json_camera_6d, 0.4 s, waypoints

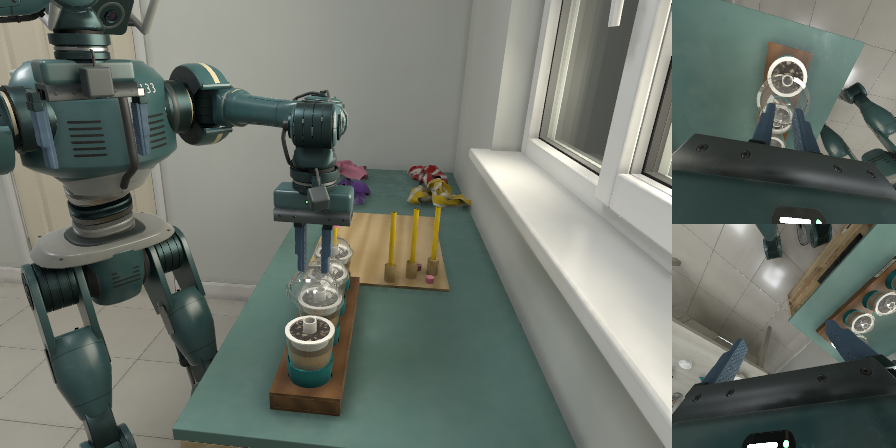R -327 -99 632, -1 93 36, 70 -25 67, 110. L -34 60 702, -3 93 37, -99 -7 11, 25. Base. Camera 530, 1 -93 -36
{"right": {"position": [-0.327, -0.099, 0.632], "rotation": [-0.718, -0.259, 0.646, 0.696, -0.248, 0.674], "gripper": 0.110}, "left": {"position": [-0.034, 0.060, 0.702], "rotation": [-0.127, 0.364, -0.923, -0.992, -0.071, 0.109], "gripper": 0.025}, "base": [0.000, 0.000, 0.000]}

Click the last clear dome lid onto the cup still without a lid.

{"right": {"position": [-0.327, -0.099, 0.632], "rotation": [-0.718, -0.259, 0.646, 0.696, -0.248, 0.674], "gripper": 0.110}, "left": {"position": [-0.041, 0.090, 0.689], "rotation": [-0.128, 0.359, -0.924, -0.991, -0.069, 0.111], "gripper": 0.000}, "base": [0.000, 0.000, 0.000]}
